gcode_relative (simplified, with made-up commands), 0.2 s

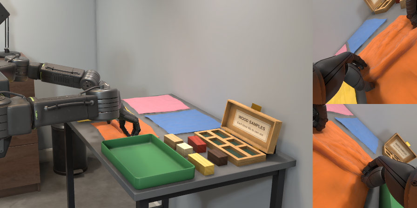R 591 95 813, 1 0 -100, 99 -14 1, 0, tips 14 39 100, 17 51 105, 3 50 104, -11 49 103, -23 50 92. L 619 274 813, 2 0 -100, -99 15 -2, 47, tips 12 -9 104, 17 -68 105, 3 -69 105, -11 -68 102, -23 -70 91. Base. Camera -97 -1324 1412, 47 83 -29, 87 -49 2

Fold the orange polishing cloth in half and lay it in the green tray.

T1 G91 G1 X0.0 Y0.0 Z0.0 A0.0 B0.0 C0.0 S3.5
T1 M100 (thumb) 0.0 -3.8 1.7
T1 M100 (index) 0.1 2.0 1.6
T1 M100 (middle) 0.0 0.4 1.0
T1 M100 (ring) 0.0 -1.6 0.0
T1 M100 (little) 0.0 -1.0 0.0
T2 G91 G1 X0.0 Y0.0 Z0.0 A0.0 B0.0 C0.0 S49.4
T2 M100 (middle) 0.0 1.2 -1.2
